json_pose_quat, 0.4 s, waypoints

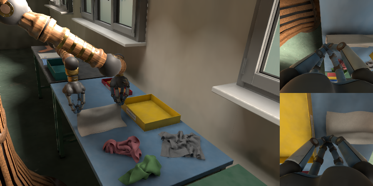R 662 -4 121, -1 -21 -98, -70 70 -15, 4, tips 0 -9 181, 12 -1 181, 0 15 180, -8 3 183. L 366 -3 123, 0 -21 -98, 71 69 -15, 4, tips 0 13 180, 6 1 182, -2 -11 181, -14 0 180. Base. Camera 63 -1271 808, 46 79 -40, 87 -48 6
{"right": {"position": [0.662, -0.004, 0.121], "rotation": [0.044, 0.378, -0.920, 0.097], "gripper": 0.004, "thumb": [0.000, -0.009, 0.181], "index": [0.012, -0.001, 0.181], "middle": [0.000, 0.015, 0.180], "ring": [-0.008, 0.003, 0.183]}, "left": {"position": [0.366, -0.003, 0.123], "rotation": [0.039, 0.381, 0.918, -0.099], "gripper": 0.004, "thumb": [0.000, 0.013, 0.180], "index": [0.006, 0.001, 0.182], "middle": [-0.002, -0.011, 0.181], "ring": [-0.014, 0.000, 0.180]}, "base": [0.000, 0.000, 0.000]}

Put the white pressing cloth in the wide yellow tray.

{"right": {"position": [0.662, 0.061, 0.059], "rotation": [0.064, 0.376, -0.911, 0.156], "gripper": 0.000, "thumb": [0.000, 0.004, 0.174], "index": [-0.004, 0.000, 0.172], "middle": [0.000, 0.000, 0.173], "ring": [0.011, 0.000, 0.173]}, "left": {"position": [0.367, 0.063, 0.060], "rotation": [0.064, 0.381, 0.909, -0.155], "gripper": 0.000, "thumb": [0.000, 0.004, 0.174], "index": [-0.010, 0.000, 0.173], "middle": [0.000, 0.006, 0.171], "ring": [0.000, 0.000, 0.172]}}
